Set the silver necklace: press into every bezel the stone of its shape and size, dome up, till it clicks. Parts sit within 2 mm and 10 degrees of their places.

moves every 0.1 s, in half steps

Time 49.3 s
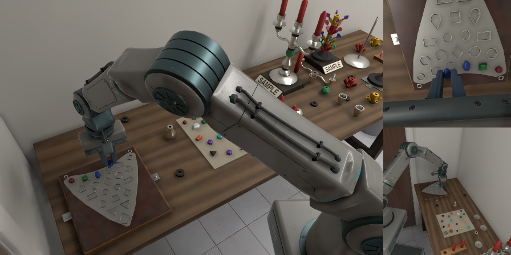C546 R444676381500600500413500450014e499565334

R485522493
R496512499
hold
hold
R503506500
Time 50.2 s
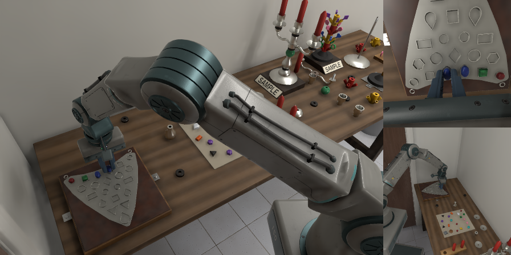C546 R443681380500600500414500449014e497569335

R502510501
R500506500
hold
hold
R500504500500500500510
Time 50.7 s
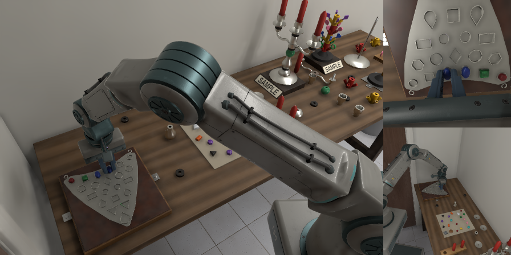C546 R444682381500600500414500449014e497570335

R500504500500500500506
hold
hold
R501494498
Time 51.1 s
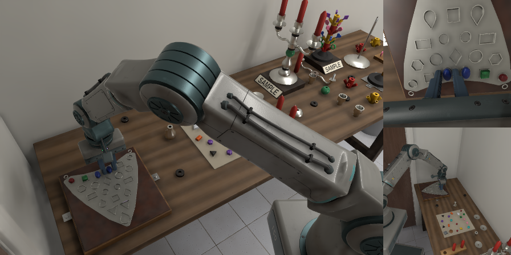C546 R444682381500600500414500449020e497570335

R500484500
R500480500
R500486500
R500496500500500500481
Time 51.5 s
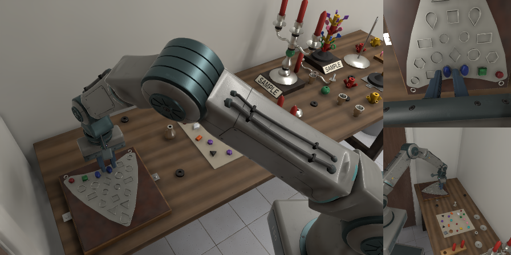C546 R444679380500600500414500449020e498568335

R500502500
R500508500
R500516500
R500520500
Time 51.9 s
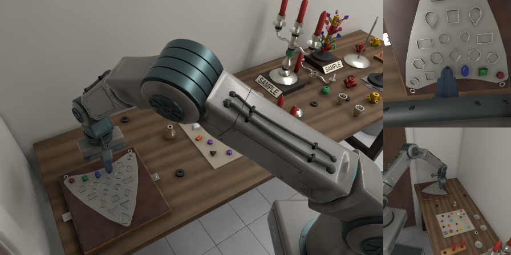C546 R443680381500600500414500449000e498569335

R500528500
R500530500
R500530500
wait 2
R500516500
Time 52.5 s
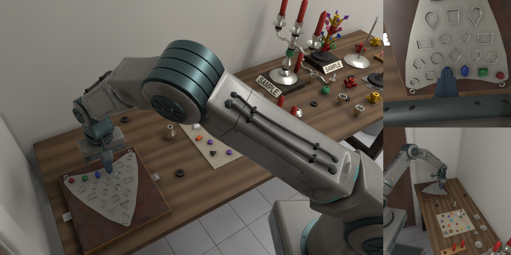C546 R444681380499600500414500449000e497569335

R500502500
R500490500
R505476504500500500523
R517466517500502500500
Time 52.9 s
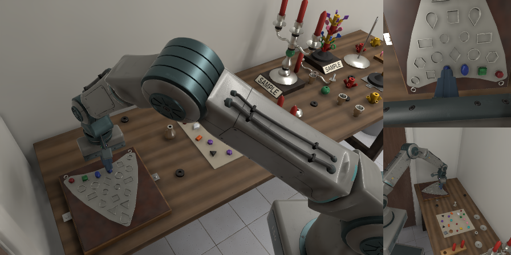C546 R444678381500600500414500449000e498567335

R532464534500504500500
R548466552500508500500
R564468567500512500500
R570470575500514500500
